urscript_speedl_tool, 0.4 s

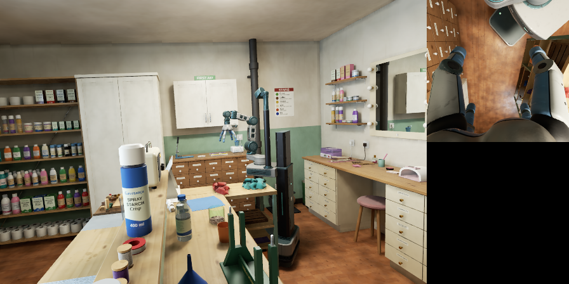R 135 239 2479, 0 100 0, -50 0 -86, 160, tips 0 -93 158, 93 0 158, 0 93 158, -93 0 158. Base. Camera 564, -1 10 99, 100 6 0

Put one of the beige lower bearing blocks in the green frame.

speedl(in_tool([0.000, 0.000, 0.000, 0.00, 0.00, 0.00]), a=5)
rq_move(0)
set_thumb([0.000, 0.000, 0.000])
set_index([0.000, 0.000, 0.000])
set_middle([0.000, 0.000, 0.000])
set_ring([0.000, 0.000, 0.000])
set_base([0.065, 0.001, 0.089])
